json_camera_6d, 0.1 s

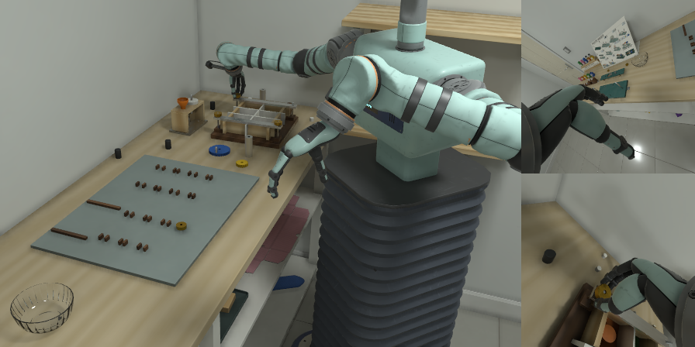R -90 -299 2096, -4 90 44, 43 -38 82, 24, tips 11 21 105, 20 57 106, 5 57 105. L 65 17 948, -2 88 48, 91 -19 38, 81, tips 13 10 103, 18 -89 104, 3 -90 105. Base. Camera 828, 2 -88 -48
{"right": {"position": [-0.090, -0.299, 2.096], "rotation": [-0.901, -0.223, 0.373, 0.433, -0.382, 0.816], "gripper": 0.024, "thumb": [0.011, 0.021, 0.105], "index": [0.020, 0.057, 0.106], "middle": [0.005, 0.057, 0.105]}, "left": {"position": [0.065, 0.017, 0.948], "rotation": [-0.422, -0.440, 0.793, 0.907, -0.189, 0.377], "gripper": 0.081, "thumb": [0.013, 0.010, 0.103], "index": [0.018, -0.089, 0.104], "middle": [0.003, -0.090, 0.105]}, "base": [0.000, 0.000, 0.000]}

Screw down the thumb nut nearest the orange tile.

{"right": {"position": [-0.089, -0.299, 2.096], "rotation": [-0.997, -0.063, 0.033, 0.058, -0.435, 0.899], "gripper": 0.028, "thumb": [0.011, 0.018, 0.105], "index": [0.020, 0.060, 0.106], "middle": [0.005, 0.060, 0.105]}, "left": {"position": [0.065, 0.017, 0.948], "rotation": [-0.422, -0.441, 0.792, 0.906, -0.189, 0.378], "gripper": 0.081, "thumb": [0.013, 0.010, 0.103], "index": [0.018, -0.089, 0.104], "middle": [0.003, -0.090, 0.105]}, "base": [0.000, 0.000, 0.000]}
